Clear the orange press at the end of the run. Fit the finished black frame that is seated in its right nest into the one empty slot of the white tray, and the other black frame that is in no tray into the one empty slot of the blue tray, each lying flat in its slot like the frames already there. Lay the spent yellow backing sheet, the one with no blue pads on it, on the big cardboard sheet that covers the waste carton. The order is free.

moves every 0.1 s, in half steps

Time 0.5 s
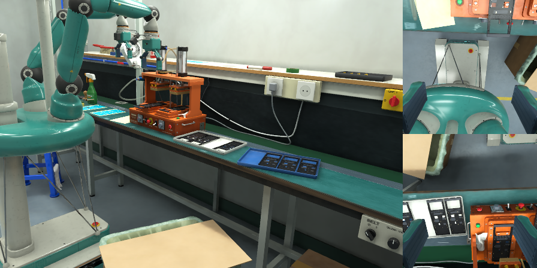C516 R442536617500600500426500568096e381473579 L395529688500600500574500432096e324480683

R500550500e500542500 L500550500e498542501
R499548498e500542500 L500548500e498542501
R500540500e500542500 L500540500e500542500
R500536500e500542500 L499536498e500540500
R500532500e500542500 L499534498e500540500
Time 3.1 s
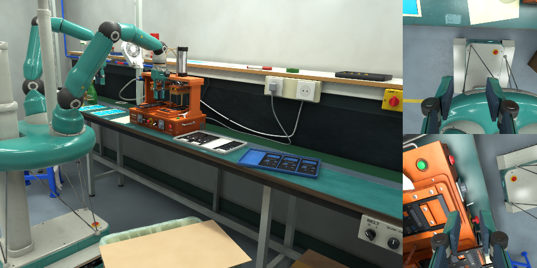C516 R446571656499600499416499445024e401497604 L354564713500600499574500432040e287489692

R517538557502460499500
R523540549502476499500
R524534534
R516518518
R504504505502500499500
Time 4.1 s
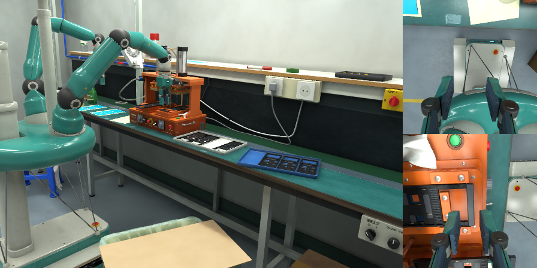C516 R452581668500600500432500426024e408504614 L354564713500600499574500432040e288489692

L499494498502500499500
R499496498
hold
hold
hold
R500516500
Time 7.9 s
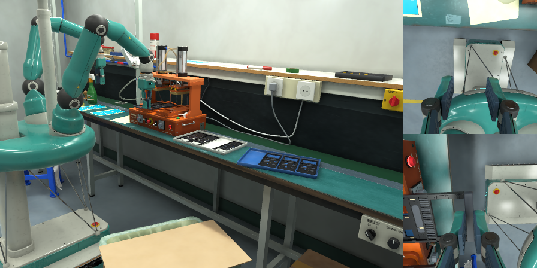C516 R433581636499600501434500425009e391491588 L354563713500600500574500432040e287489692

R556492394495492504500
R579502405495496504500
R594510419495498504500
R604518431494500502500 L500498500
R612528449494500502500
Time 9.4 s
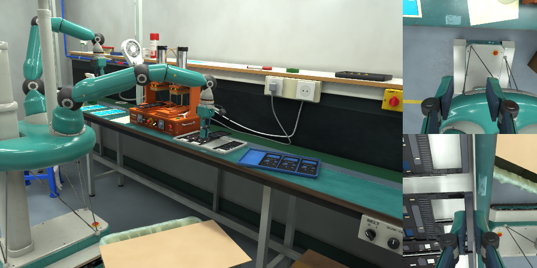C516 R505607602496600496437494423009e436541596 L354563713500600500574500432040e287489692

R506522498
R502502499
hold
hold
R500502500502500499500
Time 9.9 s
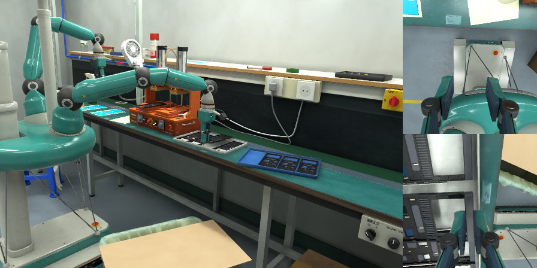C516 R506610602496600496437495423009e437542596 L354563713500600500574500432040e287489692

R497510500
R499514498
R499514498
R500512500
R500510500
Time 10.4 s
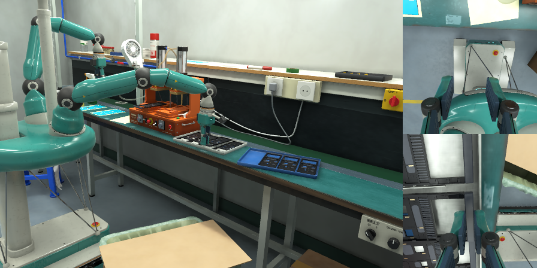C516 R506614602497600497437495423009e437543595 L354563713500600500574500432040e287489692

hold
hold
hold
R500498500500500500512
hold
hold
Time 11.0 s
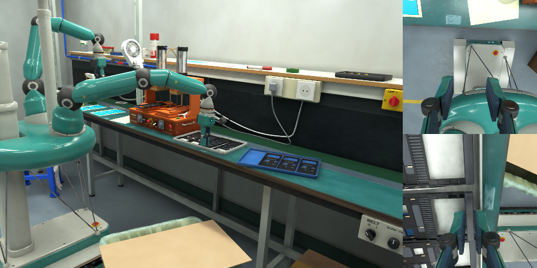C516 R506615602497600496437495423014e437544596 L354563713500600500574500432040e287489692

hold
hold
hold
R499496498
R499486498
R499472498
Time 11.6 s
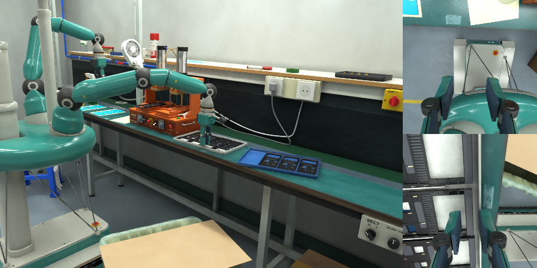C516 R506613602497600496437495423021e437543595 L354563713500600500574500432040e287489692

R500452500
R500444500
R497462500
R499486498
hold
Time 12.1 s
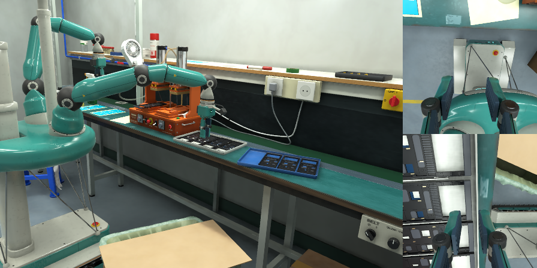C516 R506605602497600497437495423021e436540596 L354563713500600500574500432040e287489692

hold
hold
hold
R506478489499498496500
R519462476497496490504
R541470449490492479500
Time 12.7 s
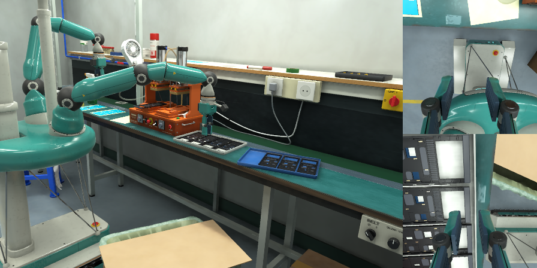C516 R509600598502600494438497421024e436539595 L354563713500600500574500432040e287489692

R559494428485490471505
R570504416483488467500
R572502412481486466500
R572498409482486463500
R572498409482486463500
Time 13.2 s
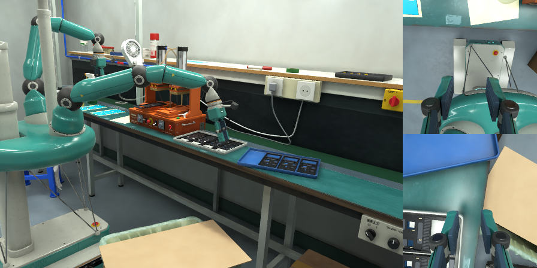C516 R527600575533592480447501415027e436540588 L354563713500600500574500432040e287489692

R572498409482486463500
R571500410480484462500
R566500414480484462500
R557504422483486465500
R536522450489492475500
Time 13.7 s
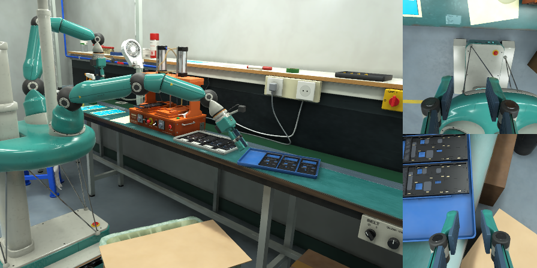C516 R543602552562573472459500409027e436547579 L354563713500600500574500432040e287489692

R519538479495496488500
R507528496
R502508499
R499498498499500498500
hold
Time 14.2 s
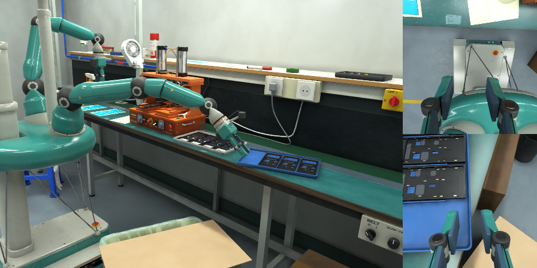C516 R544607551565571472460500408027e437551578 L354563713500600500574500432040e287489692

hold
R501516502
R501534502
R500538500
R499528498
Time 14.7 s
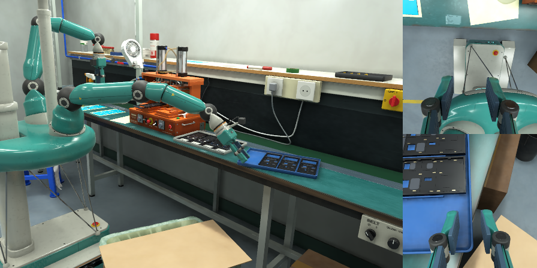C516 R545614551565571472460500408027e438554578 L354563713500600500574500432040e287489692

R499518498
R500510500
hold
hold
R499498498500500500474
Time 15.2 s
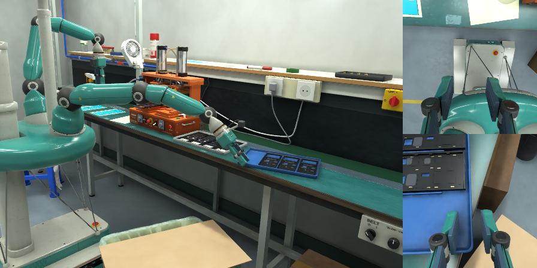C516 R545616551565570472460500408027e438556578 L354563713500600500574500432040e287489692

R499498498
hold
hold
hold
hold
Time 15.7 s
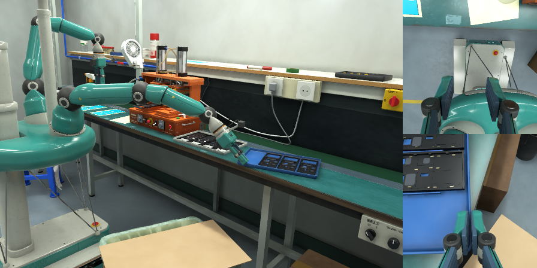C516 R545616551565571472460500408002e438556578 L354563713500600500574500432040e287489692

hold
hold
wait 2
R496496501
R489496502
R481496503
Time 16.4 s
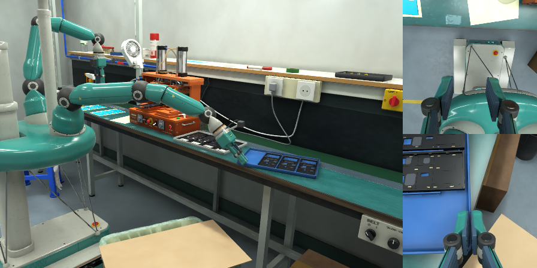C516 R544616551565570472460500408002e438554578 L354563713500600500574500432040e287489692

R474496504
R471496504
R473498505
R479498503
R484498503
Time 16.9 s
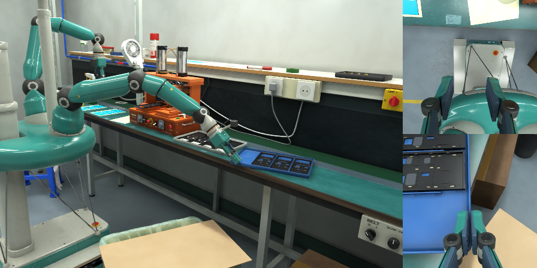C516 R537616553565570472460500408002e435544576 L354563713500600500574500432040e287489692

R491496502501500502500
R496498501
hold
hold
hold
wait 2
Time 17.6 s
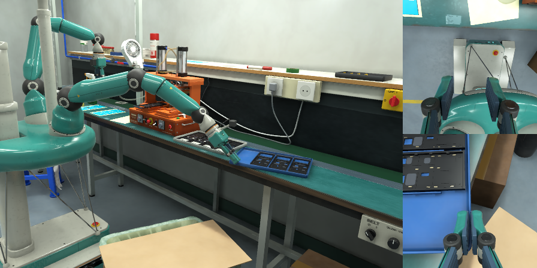C516 R536616553565571472460500408002e434543576 L354563713500600500574500432040e287489692

hold
hold
R497498500500500500517
hold
R497498500
hold
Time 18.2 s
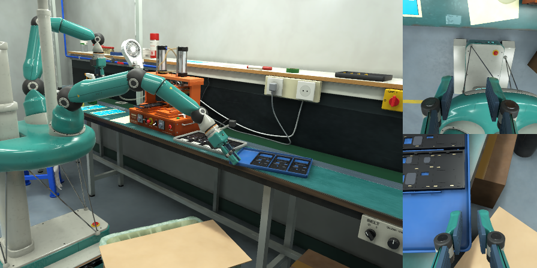C516 R536616553565571472460500408023e434542576 L354563713500600500574500432040e287489692

hold
hold
R500490500
R500480500
R500464500
R499446498
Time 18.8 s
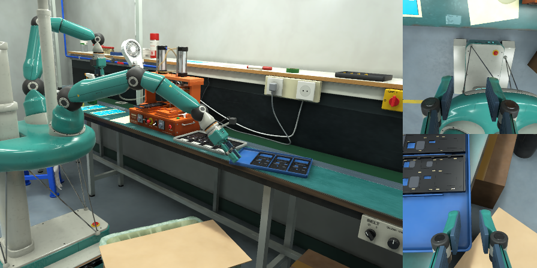C516 R536612553565570472460500408023e434540576 L354563713500600500574500432040e287489692

R499450498
R500474500
R500494500
hold
hold
hold
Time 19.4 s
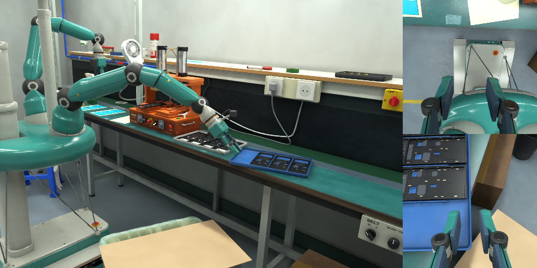C516 R536606553565571472460500408023e432537576 L354563713500600500574500432040e287489692

hold
R502498499
hold
hold
hold
R488476508503508503500
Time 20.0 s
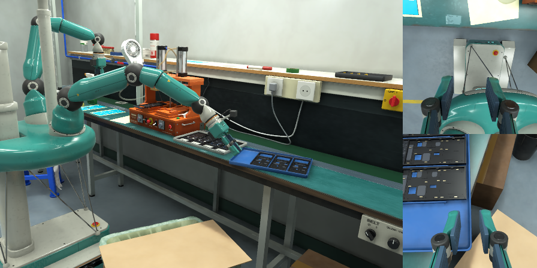C516 R536606553564571471459500409023e432537576 L354563713500600500574500432040e287489692

R475458517508520506506
R456460532513534510500
R443480541517546514507
R435488548517552517500
R430490550516554515500
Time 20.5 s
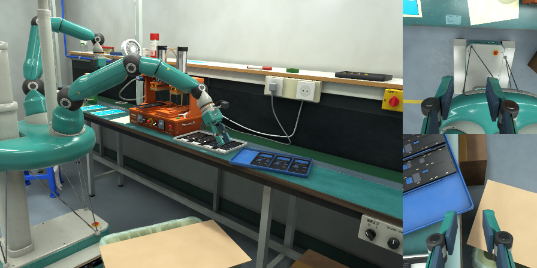C516 R523599563544581461428506430031e429528582 L354563713500600500574500432040e287489692

R427488553515556514500
R423490555513556512500
R422488559512556511500
R416488562510558512500
R414488563509558513500
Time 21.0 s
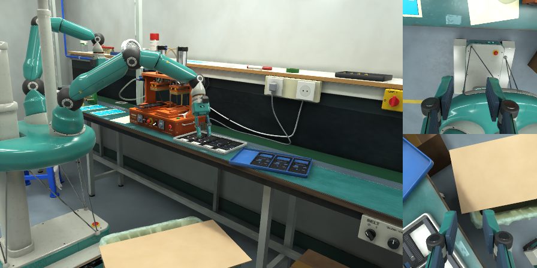C516 R502596579513589456403503476031e427522590 L354563713500600500574500432040e287489692

R414488566508558512500
R413486567506558510500
R411486568505558512500
R411486568505558512500
R412486570505558512500
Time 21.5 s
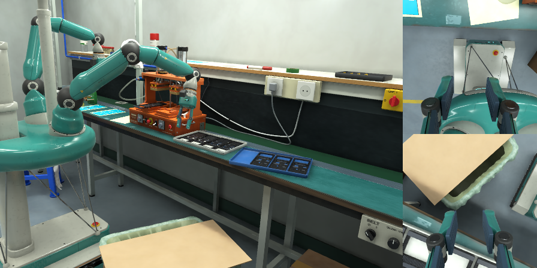C516 R479593598483591462404494529031e424518597 L354563713500600500574500432040e287489692

R412484573503558513500
R412482573502558514500
R414482574502558514500
R416482575500556516500
R418480576502556517500
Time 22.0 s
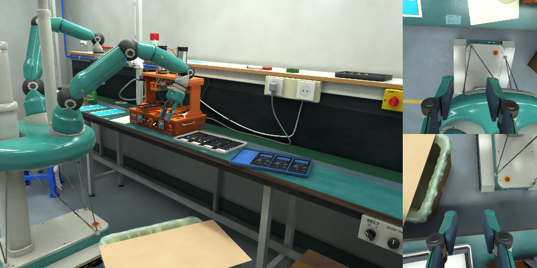C516 R456588618457588479433484572031e421514600 L354563713500600500574500432040e287489692

R419480575500558518500
R422480575497558518500
R425478575497556518500
R428476575499556520500
R429476574497556521500
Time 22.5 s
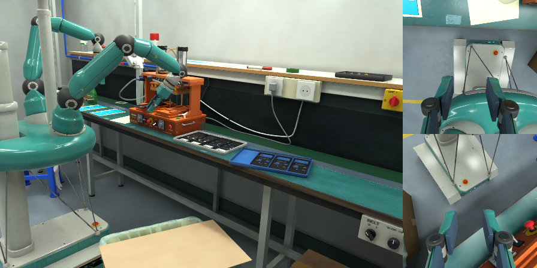C516 R436583639438579505481479596031e417509601 L354563713500600500574500432040e287489692

R432476574495556522500
R436476573495554522500
R439474571495554522500
R442474568494554524500
R447474567494554524500
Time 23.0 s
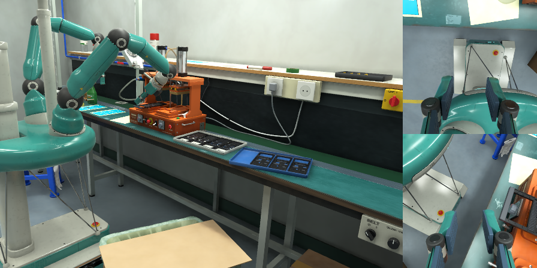C516 R420577658433566533532487594031e411504599 L354563713500600500574500432040e287489692

R453476564492554525500
R460484566492552525500
R471494567493546522500
R496514559496530514500
R517528544
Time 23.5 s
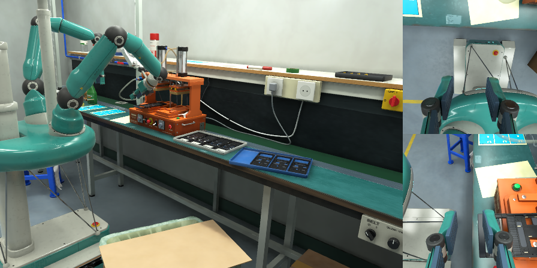C516 R414577674438557553565500576031e408501600 L354563713500600500574500432040e287489692

R518522524
hold
hold
hold
R503518500500502500500
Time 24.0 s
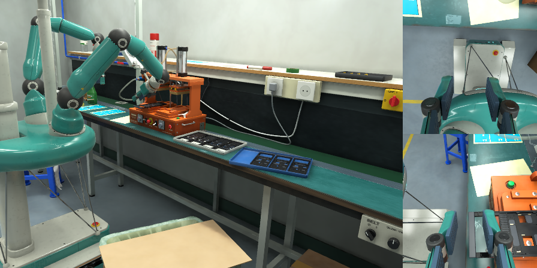C516 R415579676438557554566500575031e411504603 L354563713500600500574500432040e287489692

R503536500
R500538500
R500530500
R500518500
R500510500
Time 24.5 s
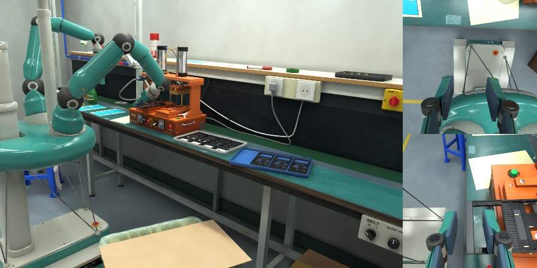C516 R416588677438557554566500575031e414507605 L354563713500600500574500432040e287489692

hold
hold
R499496498499500498469
hold
hold
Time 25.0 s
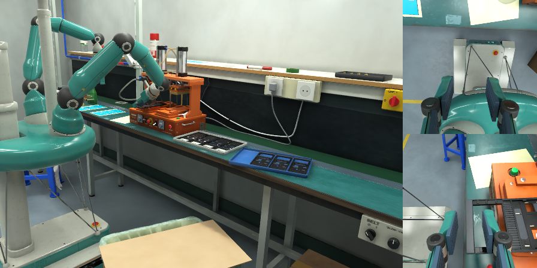C516 R416588677439558554566500575027e414507605 L354563713500600500574500432040e287489692

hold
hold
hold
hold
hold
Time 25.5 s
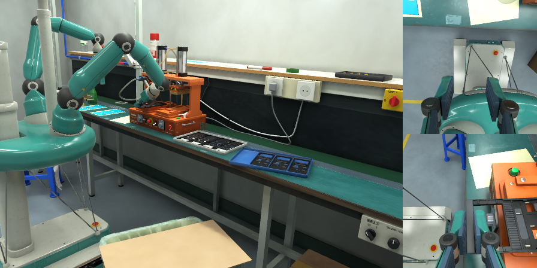C516 R416588677439558554566500575009e414507605 L354563713500600500574500432040e287489692

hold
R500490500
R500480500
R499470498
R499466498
